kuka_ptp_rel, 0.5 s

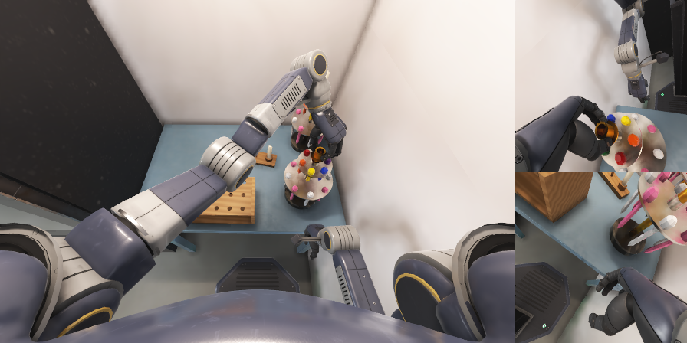R joints -4 -34 1 116 0 -69 4, 213 -191 63, -42 1 -91, 91 0 -42, 41, tips 15 19 124, 24 75 126, 7 74 125, -10 40 66, -22 39 60. L joints -33 72 -12 29 49 -103 -89, 453 -194 318, 0 -1 -100, 72 70 0, 24, tips 16 -27 124, 24 -66 126, 6 -66 125, -10 -43 56, -22 -42 51. Torso joints 699. Base. Head 0 59. Camera 101 -3 785, 52 0 -86, 0 -100 0

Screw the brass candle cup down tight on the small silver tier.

R: PTP_REL {A1 0.00, A2 0.02, A3 0.10, A4 -0.03, A5 0.10, A6 0.01, A7 -0.10}
R: GRIP(40.7)
L: PTP_REL {A1 1.38, A2 -9.86, A3 2.18, A4 19.17, A5 -3.85, A6 4.83, A7 22.02}
L: GRIP(30.1)
L: SET_thumb({thumb_x 0.1, thumb_y 16.4, thumb_z 3.6})
L: SET_index({index_x 0.8, index_y -12.0, index_z 2.5})
L: SET_middle({middle_x 0.0, middle_y -11.1, middle_z 3.4})
